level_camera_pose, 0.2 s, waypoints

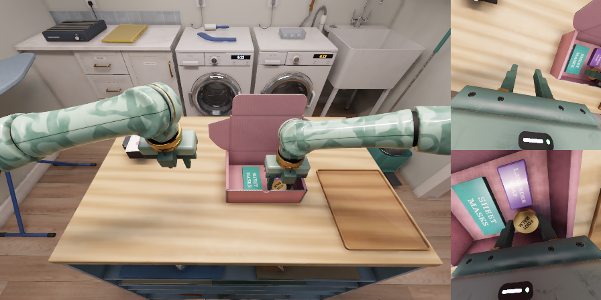R 165 518 331, 0 100 0, 100 0 -1, 48. L -118 387 314, 0 97 26, 100 0 0, 34. Base. Head 0 47. Camera 554, 0 73 68, 100 0 0
R541630333500600500600500499048 L471597329500597526600500500034 B500500500 E500500

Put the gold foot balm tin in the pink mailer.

R541633333500600501600500499044
